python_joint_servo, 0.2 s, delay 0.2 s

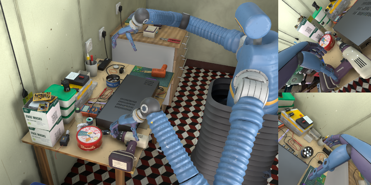R joints 97 35 -70 106 -121 94 -116, 775 -87 294, 0 0 -100, 100 0 0, 116, tips 15 -27 139, 23 111 142, 6 111 142, -11 111 137. L joints 14 60 9 134 51 -89 31, 560 463 123, 3 5 -100, -100 0 -4, 88, tips 15 12 142, 23 -92 142, 6 -92 142, -10 -93 137. Torso joints 223. Camera 234 1358 1071, 24 -78 -59, -95 -31 3
right.servo_j([1.701, 0.615, -1.214, 1.845, -2.111, 1.643, -2.031])
right.gripper.move(0.116)
right.move_thumb(0.015, -0.027, 0.139)
right.move_index(0.023, 0.111, 0.142)
right.move_middle(0.006, 0.111, 0.142)
right.move_ring(-0.011, 0.111, 0.137)
left.servo_j([0.244, 1.052, 0.158, 2.336, 0.887, -1.552, 0.548])
left.gripper.move(0.088)
left.move_thumb(0.015, 0.012, 0.142)
left.move_index(0.023, -0.092, 0.142)
left.move_middle(0.006, -0.092, 0.142)
left.move_ring(-0.010, -0.093, 0.137)
torso.move(0.223)

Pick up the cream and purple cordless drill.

right.servo_j([1.701, 0.614, -1.215, 1.843, -2.111, 1.644, -2.033])
left.servo_j([0.109, 1.025, 0.240, 2.391, 0.854, -1.535, 0.542])
left.gripper.move(0.086)
left.move_thumb(0.015, 0.009, 0.142)
left.move_ring(-0.010, -0.092, 0.137)
